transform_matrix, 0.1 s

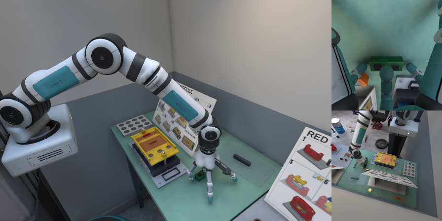R 590 -295 20, -1 8 -100, -66 74 7, 112, tips 0 -119 127, 110 -36 131, 31 43 147, 12 -17 93, -51 -17 147. Base. Camera 234 -721 656, 38 78 -49, 87 -48 -10
matrix: -0.747 -0.665 -0.010 0.590 -0.663 0.744 0.082 -0.295 -0.047 0.068 -0.997 0.020; gripper: 0.112; thumb: 0.000 -0.119 0.127; index: 0.110 -0.036 0.131; middle: 0.031 0.043 0.147; ring: 0.012 -0.017 0.093; little: -0.051 -0.017 0.147
base: 0.000 0.000 0.000

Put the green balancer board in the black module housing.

matrix: -0.747 -0.665 -0.009 0.589 -0.663 0.744 0.081 -0.295 -0.047 0.067 -0.997 0.020; gripper: 0.111; index: 0.111 -0.037 0.129; middle: 0.028 0.038 0.147; little: -0.046 -0.015 0.147
